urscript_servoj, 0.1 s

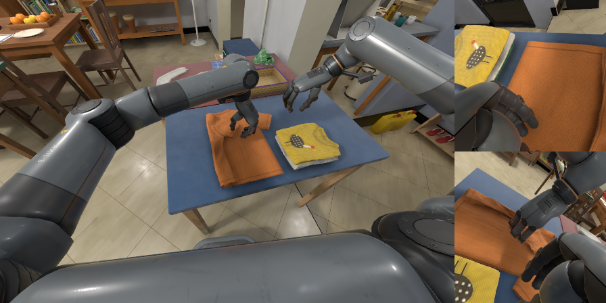R joints 46 83 -34 101 121 -77 -54, 537 -301 143, 0 -1 -100, 16 99 -1, 24, tips 17 26 123, 25 67 125, 6 67 124, -14 68 121. L joints 78 22 -65 84 92 -84 -42, 519 -93 63, 13 33 -94, 43 83 35, 29, tips 17 -24 124, 26 -70 125, 6 -70 125, -15 -70 121. Torso joints 535. Camera 122 -8 499, 57 -6 -82, -10 -99 0
servoj([0.8037, 1.4567, -0.5885, 1.7547, 2.1187, -1.3514, -0.9445]) # right
rq_move(191) # right
set_thumb([0.017, 0.026, 0.123]) # right
set_index([0.025, 0.067, 0.125]) # right
set_middle([0.006, 0.067, 0.124]) # right
set_ring([-0.014, 0.068, 0.121]) # right
servoj([1.3660, 0.3821, -1.1380, 1.4605, 1.6039, -1.4682, -0.7269]) # left
rq_move(178) # left
set_thumb([0.017, -0.024, 0.124]) # left
set_index([0.026, -0.070, 0.125]) # left
set_middle([0.006, -0.070, 0.125]) # left
set_ring([-0.015, -0.070, 0.121]) # left
set_torso([0.535])

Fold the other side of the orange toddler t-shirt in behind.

servoj([0.8089, 1.4437, -0.5950, 1.7491, 2.1055, -1.3455, -0.9336]) # right
rq_move(190) # right
set_middle([0.006, 0.067, 0.125]) # right
set_ring([-0.015, 0.068, 0.121]) # right
servoj([1.3598, 0.3849, -1.1312, 1.4796, 1.6005, -1.4542, -0.6985]) # left
rq_move(177) # left
set_index([0.026, -0.069, 0.125]) # left
